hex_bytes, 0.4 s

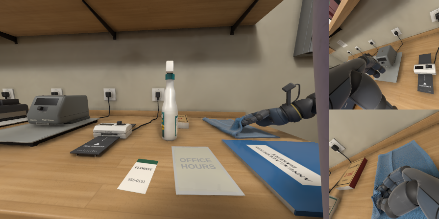R 300 113 405, -93 36 -7, 7 35 93, 4, tips 16 33 104, 26 53 106, 7 53 106. L -196 -206 177, 0 100 0, 64 0 -76, 83, tips 17 11 104, 26 -92 107, 7 -92 107. Head -40 9. Camera 163, 0 15 99, 100 0 0

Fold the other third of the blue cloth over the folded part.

800800800800800800AB87FE7CE7FF8008318058008177FC800800800800800800000800800800800800800800800800800800
